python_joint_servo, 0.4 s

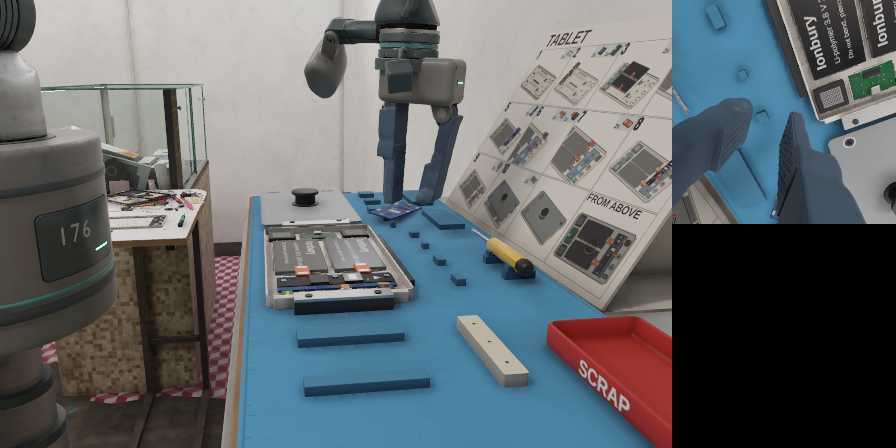R joints 3 42 95 1 46 -76, 607 -22 74, -4 2 -100, -95 30 5, 26. Torso joints 246. Base. Camera 675 -642 203, -21 94 -26, 98 22 0
arm.servo_j([0.046, 0.726, 1.660, 0.024, 0.798, -1.333])
arm.gripper.move(0.026)
torso.move(0.246)
base.move(0.000, 0.000, 0.000)

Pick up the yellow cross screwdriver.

arm.servo_j([0.127, 0.897, 1.306, -0.021, 0.982, -1.844])
